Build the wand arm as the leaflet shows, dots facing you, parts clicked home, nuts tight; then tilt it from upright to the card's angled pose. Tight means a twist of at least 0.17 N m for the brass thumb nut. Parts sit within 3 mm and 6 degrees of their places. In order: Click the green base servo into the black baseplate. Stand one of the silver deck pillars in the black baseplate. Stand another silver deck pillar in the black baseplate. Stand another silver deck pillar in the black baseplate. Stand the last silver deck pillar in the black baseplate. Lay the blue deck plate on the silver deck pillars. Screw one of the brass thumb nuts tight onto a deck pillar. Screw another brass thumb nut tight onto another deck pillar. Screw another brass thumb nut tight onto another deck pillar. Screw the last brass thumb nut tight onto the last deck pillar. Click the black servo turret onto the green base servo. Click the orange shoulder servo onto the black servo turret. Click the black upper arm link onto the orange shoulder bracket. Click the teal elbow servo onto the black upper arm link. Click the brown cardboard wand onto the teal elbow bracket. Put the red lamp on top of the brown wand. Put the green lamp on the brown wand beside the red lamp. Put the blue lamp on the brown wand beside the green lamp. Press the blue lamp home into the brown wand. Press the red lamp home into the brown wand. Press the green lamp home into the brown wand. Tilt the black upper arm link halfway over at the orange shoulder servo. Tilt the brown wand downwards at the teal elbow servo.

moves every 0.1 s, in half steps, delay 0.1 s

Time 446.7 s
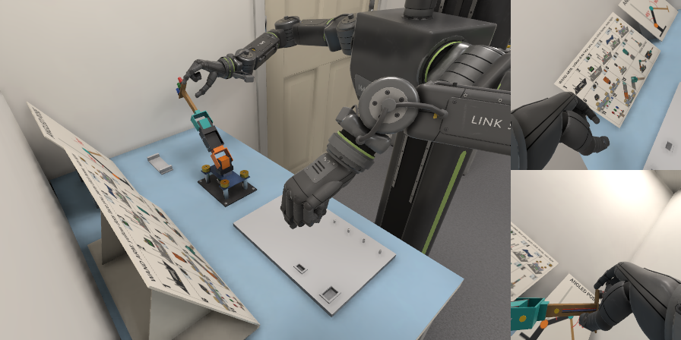C535 R451578467436557449455418464030t512510604i513568605m505537562r492533555l482533550e530562560 L516585337500600500596500529014t513479605i513442605m506464562r492466556l482467550e610545320

R476556535i500499500
R479560530
R483564524e498524493
R486568521e498524493
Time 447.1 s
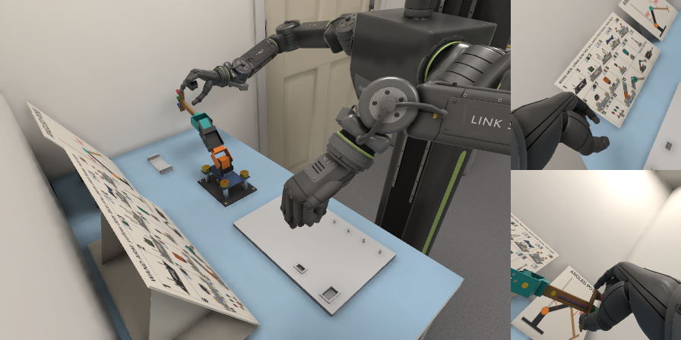C535 R447587472436557449456418464029t512510604i513568606m505537562r492533555l482533550e531566560 L516585337500600500596500529014t513479605i513442605m506464562r492466556l482467550e610545320

R491568516e494524490
R494570513
R498570506
R501570502i500499499
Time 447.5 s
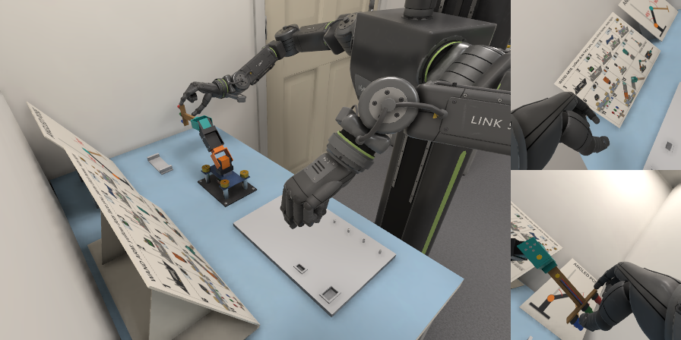C535 R445598475436557449456418464029t512510604i513568606m505537562r492533555l482533550e531570559 L516585337500600500596500529014t513479605i513442605m506464562r492466556l482467550e610545320

R505568495
R508568492
R511560489
R511548489
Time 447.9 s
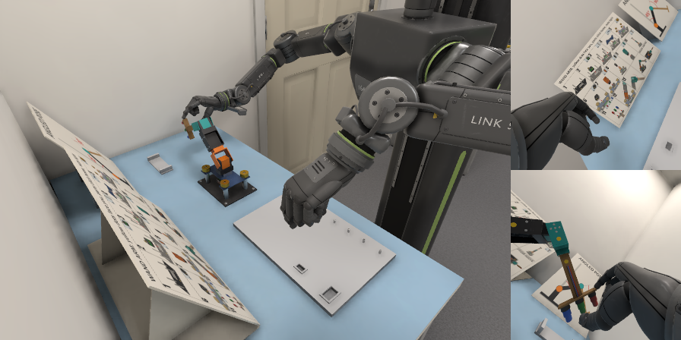C535 R445609475436557449455418464029t512510604i513568605m505537562r492533555l482533550e530575557 L516585337500600500596500529014t513479605i513442605m506464562r492466556l482467550e610545320

R511536491i500499501
R508524492
hold
hold
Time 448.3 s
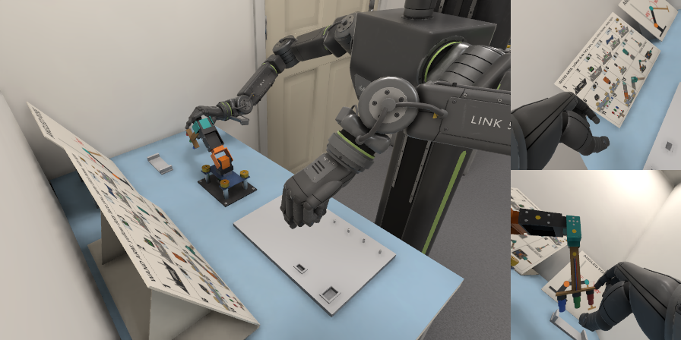C535 R446616473436557449455418464029t512510604i513567605m505537562r492533555l482533550e529579555 L516585337500600500596500529014t513479605i513442605m506464562r492466556l482467550e610545320

R499496504
R496490507
R495488509i499500500
Ri500501500
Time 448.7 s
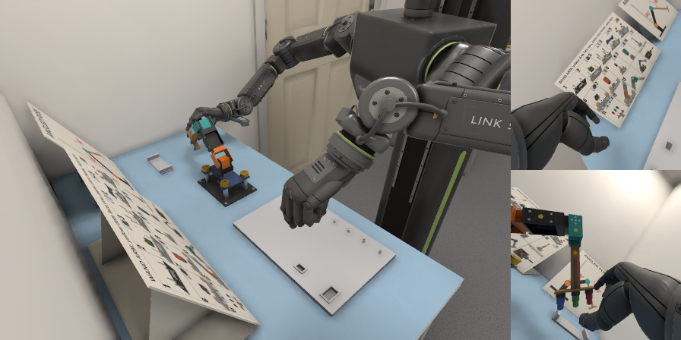C535 R446617473436558449455418464029t512510604i513567606m505537562r492533555l482533550e529579555 L516585337500600500596500529014t513479605i513442605m506464562r492466556l482467550e610545320

hold
hold
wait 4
R501498498
hold
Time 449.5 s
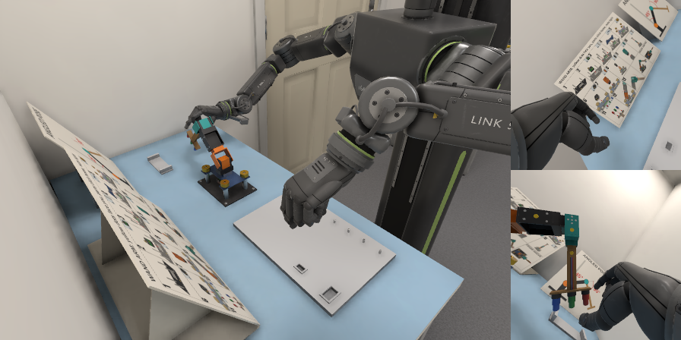C535 R446616474436558449455418464029t512510604i513568606m505537562r492533555l482533550e529578555 L516585337500600500596500529014t513479605i513442605m506464562r492466556l482467550e610545320

hold
R502498501
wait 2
R506486516
R514472531
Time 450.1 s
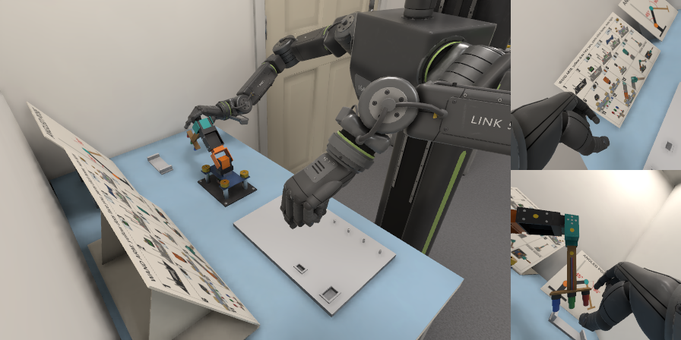C535 R446615474436558449455418464029t512510604i513568606m505537562r492533555l482533550e529578555 L516585337500600500596500529014t513479605i513442605m506464562r492466556l482467550e610545320

R528454549
R540442557
R550432560
R554430559
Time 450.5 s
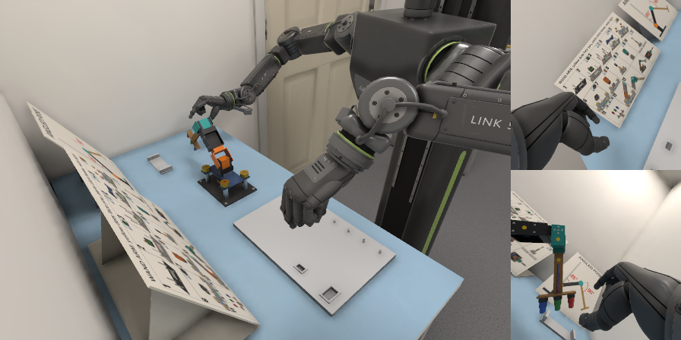C535 R450609481436558449455418464029t512510604i513568606m505537562r492533555l482533550e533572560 L516585337500600500596500529014t513479605i513442605m506464562r492466556l482467550e610545320

R548438551
R539452540
R525470523
hold
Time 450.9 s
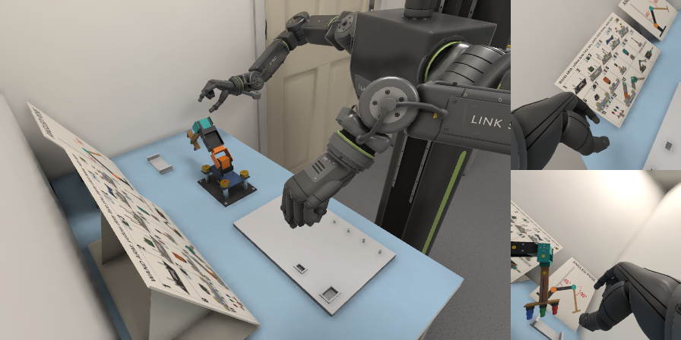C535 R457599489436558449455418464029t512510604i513568606m505537562r492533555l482533550e542561567 L516585337500600500596500529014t513479605i513442605m506464562r492466556l482467550e610545320

hold
hold
hold
hold
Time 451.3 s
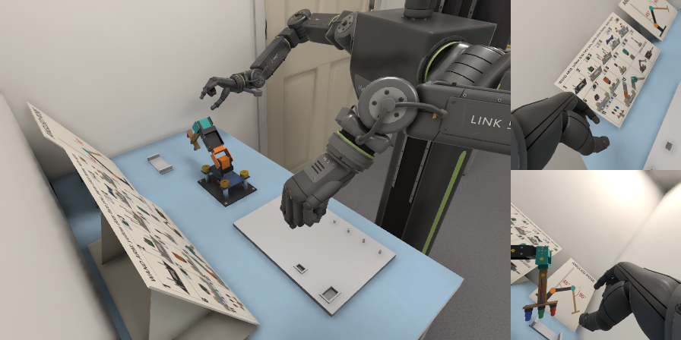C535 R458598490436558449455418464029t512510604i513568606m505537562r492533555l482533550e543559568 L516585337500600500596500529014t513479605i513442605m506464562r492466556l482467550e610545320

hold
hold
hold
hold
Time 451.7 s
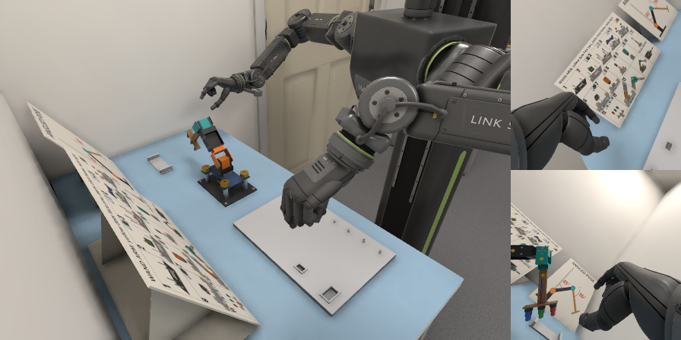C535 R458598490436558449455418464029t512510604i513568606m505537562r492533555l482533550e543559568 L516585337500600500596500529014t513479605i513442605m506464562r492466556l482467550e610545320

hold
hold
hold
hold
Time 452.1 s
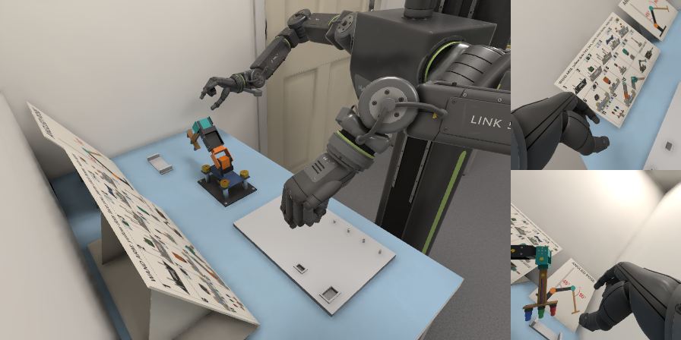C535 R458598490436558449455418464029t512510604i513568606m505537562r492533555l482533550e543559568 L516585337500600500596500529014t513479605i513442605m506464562r492466556l482467550e610545320

done
